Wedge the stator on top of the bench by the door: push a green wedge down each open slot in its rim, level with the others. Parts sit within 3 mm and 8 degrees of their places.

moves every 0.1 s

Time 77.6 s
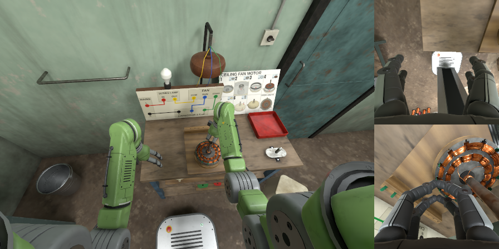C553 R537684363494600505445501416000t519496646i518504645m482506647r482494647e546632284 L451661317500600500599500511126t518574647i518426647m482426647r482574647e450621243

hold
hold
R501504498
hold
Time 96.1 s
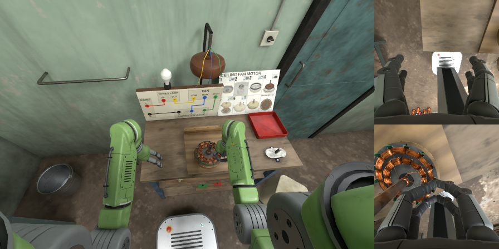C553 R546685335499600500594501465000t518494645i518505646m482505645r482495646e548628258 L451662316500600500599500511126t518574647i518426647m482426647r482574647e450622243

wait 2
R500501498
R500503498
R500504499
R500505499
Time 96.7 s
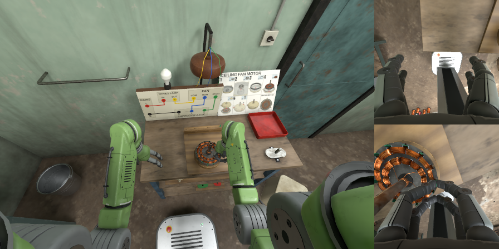C553 R546686335499600500594501465000t518495645i518505646m482505645r482495646e548629258 L451662316500600500599500511126t518574647i518426647m482426647r482574647e450622243

R499506498
hold
hold
hold
R500501499t500513493i500480489m500480489r500521489
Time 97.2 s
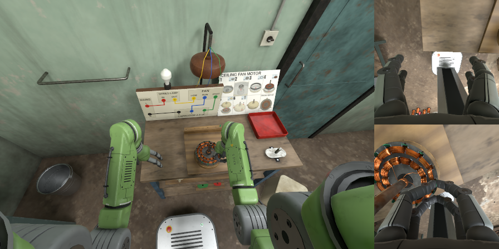C553 R546686335500600501594501465000t518495645i518505645m482505645r482495646e548629258 L451662317500600500599500511126t518574647i518426647m482426647r482574647e450622243

R500499499499500500500t501500500i500499500m500499500r500501500
R500498500498500500500t500499500i500501500m500501500r500499500
R500496500497500501500t500499500i500501500m500501500r500499500
R500490500495500502500t500499499i500501499m500501499r500499499
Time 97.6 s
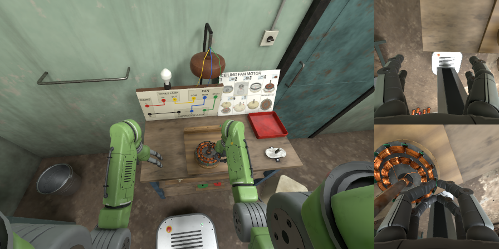C553 R546685335499600498594500465000t519492646i518508646m482507646r482493647e548628259 L451662316500600500599500511126t518574647i518426647m482426647r482574647e450622243

R501485500494500503500t500498499i500502499m500502499r500498499
R500487500495500502500t500495500i500506500m500505500r500494500
Rt500495501m500506500
R500499499m500505501
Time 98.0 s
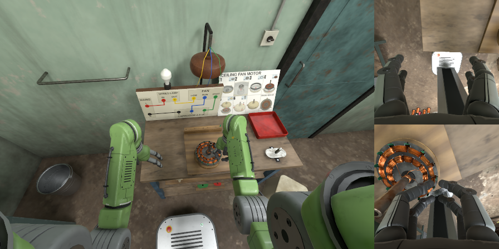C553 R546682335497600492594500465009t519487646i518512646m482512646r482488646e548625263 L451662316500600500599500511126t518574647i518426647m482426647r482574647e450622243

hold
Rt500501501i500498501m500498501r500503500
Rt500503501i500496500m500496500r500505500
Rt500504500m500495500r500505500
Rt500505500i500495500m500494500r500505500
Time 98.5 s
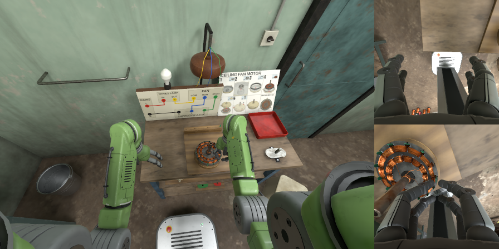C553 R546682335497600492594500465005t519489647i518510646m482510647r482491647e548625264 L451662316500600500599500511126t518574647i518426647m482426647r482574647e450622243

Rt500505500i500495500m500495500r500505500
Rt500504500i500495500m500495500
Rt500503499i500496498m500495498r500505498
R500503498t500512494i500483491m500481490r500519490
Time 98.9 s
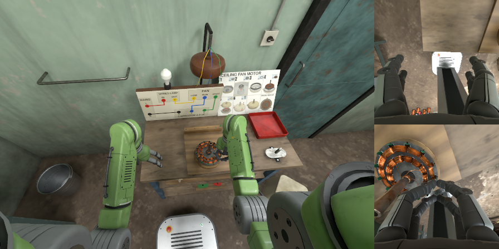C553 R546682335497600492594500465000t519493647i518507647m482507647r482493647e548625264 L451662316500600500599500511126t518574647i518426647m482426647r482574647e450622243

R500505498t500515492i500478488m500477487r500523487
R501504498t500507496i500489495m500487494r500513494
Rt499500500i500498500m500495498r500505498
R500501499t500503498i500495498m500491496r500509496
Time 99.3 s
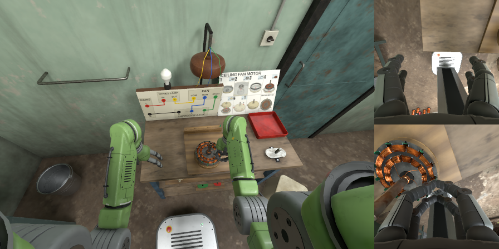C553 R546683335497600492594500465000t519496645i518504645m482506647r482494647e548626263 L451662317500600500599500511126t518574647i518426647m482426647r482574647e450622243

R500501499
R500502499t500504499i500494498m500490496
R500505498
R500508498
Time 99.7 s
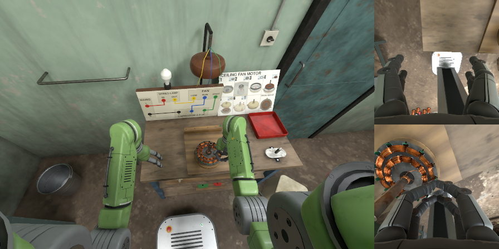C553 R546683336497600493594500465000t518495646i518503645m482506647r482494647e548626263 L451662317500600500599500511126t518574647i518426647m482426647r482574647e450622243

R500512497
R500513497
R501512497
hold
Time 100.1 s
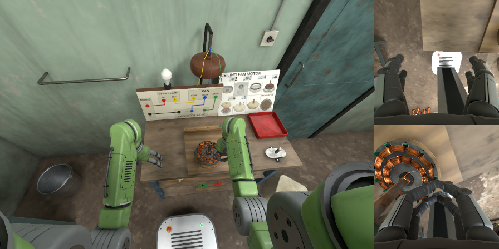C553 R546685336497600494594501465000t518496646i518503645m482506647r482494647e548627263 L451662317500600500599500511126t518574647i518426647m482426647r482574647e450622244

hold
hold
R501507498
R501502500
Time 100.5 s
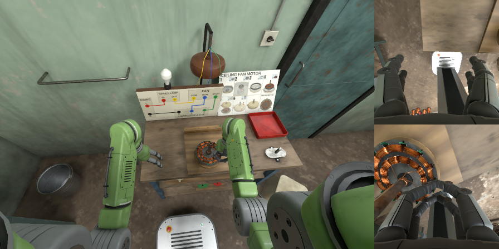C553 R546686336497600493594501465000t518495646i518503645m482506647r482494647e548627263 L451662317500600500599500511126t518574647i518426647m482426647r482574647e450622243

R501500500
R501501500
R501503499
R501505498
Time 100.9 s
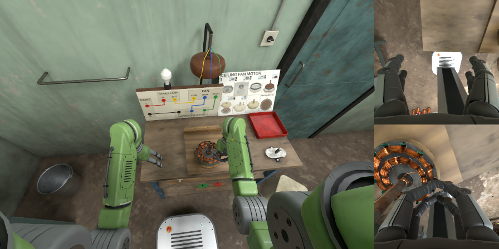C553 R546685336497600493594500465000t518495646i518503645m482506647r482494647e548627264 L451662317500600500599500511126t518574647i518426647m482426647r482574647e450622243

R501506497r500510496
R500507496
hold
hold
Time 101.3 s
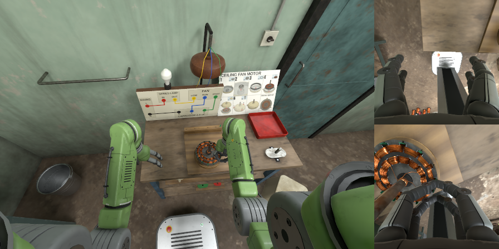C553 R546686336497600493594501465000t518495646i518503645m482506647r482494647e548628263 L451662317500600500599500511126t518574647i518426647m482426647r482574647e450622243

R501506497
hold
hold
R500509497
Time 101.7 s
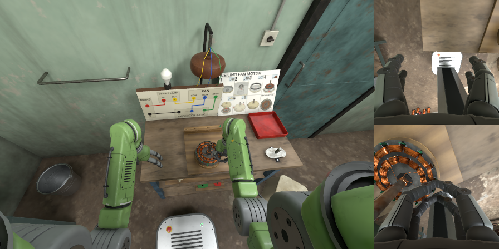C553 R546686335497600493594501465000t518495646i518503645m482506647r482494647e548628263 L451662317500600500599500511126t518574647i518426647m482426647r482574647e450622243

R500513497
R500515496
R500515496
R501514496
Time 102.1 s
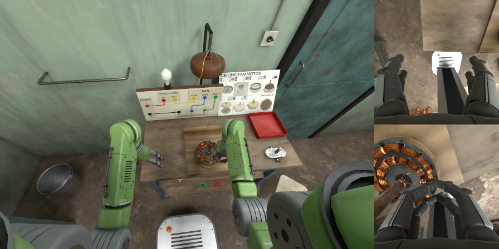C553 R546688336497600494594501465000t518498644i518505646m482507647r482495646e548629263 L451662317500600500599500511126t518574647i518426647m482426647r482574647e450622244

R501513496i500493497
hold
hold
R501505498
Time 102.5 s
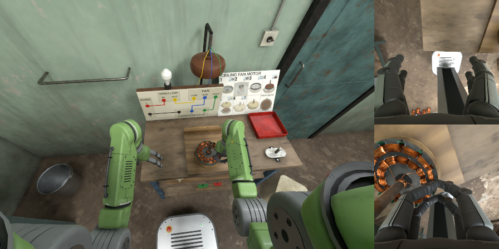C553 R546688336497600494594501465000t518499644i518505646m482507648r482496646e548629263 L451662317500600500599500511126t518574647i518426647m482426647r482574647e450622244

R501498500t500499501i500495497m500491496r500505497
R503491502499503500500t500493502i500501499m500499498r500498499
R506486505500506500500t500489502i500506500m500506499r500492500
R513486511501511500500t500490502i500507500m500508500r500491501
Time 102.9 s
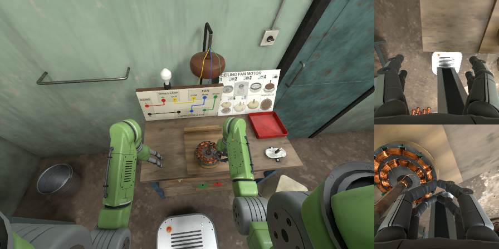C554 R547685336497600493592501462000t518492646i518508646m482508646r482493646e548627263 L451662316500600500599500511126t518574647i518426647m482426647r482574647e450622243

R519490518501516499500r500493501
R518495524501517499500t500497500i500504500r500496500
R512498528501517499500m500501500
R507499533501518499500
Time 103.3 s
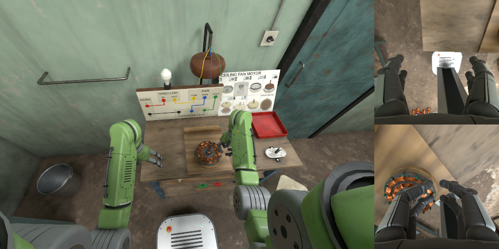C553 R553683344496600495583500444012t518486647i518514647m482514647r482486647e550627273 L451662317500600500599500511126t518574647i518426647m482426647r482574647e450622243

R504500537501519499500
R502499539501519499500
R500499539502519499500
R498499540502519499500
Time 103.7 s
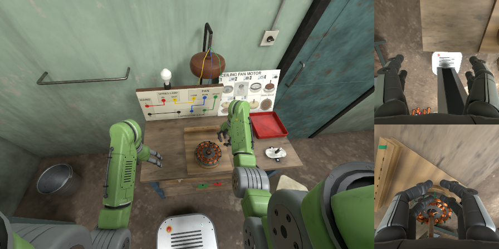C554 R555683362496600497562500422013t518485646i518515647m482514647r482486646e551625287 L451662316500600500599500511126t518574647i518426647m482426647r482574647e450622243

R496500540502520499500
R494499540502520499500
R493499539502520498500
R492500539501519499500
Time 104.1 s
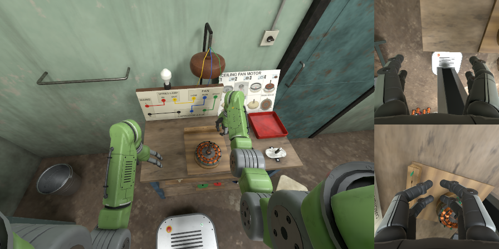C554 R553683379497600499538500407013t518485646i518515647m482514647r482486646e550621302 L451662316500600500599500511126t518574647i518426647m482426647r482574647e450622242

R491503537501519499500
R492508530502517499500
R494513521502514498500
R497515510501509498500
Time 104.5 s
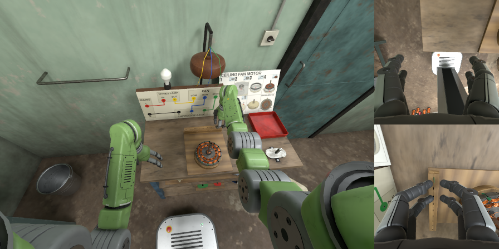C554 R550686391499600499514500401013t518485646i518515647m482514647r482486646e549614315 L451662316500600500599500511126t518574647i518426647m482426647r482574647e450622242

R498513503501505499500
R499508498
hold
hold
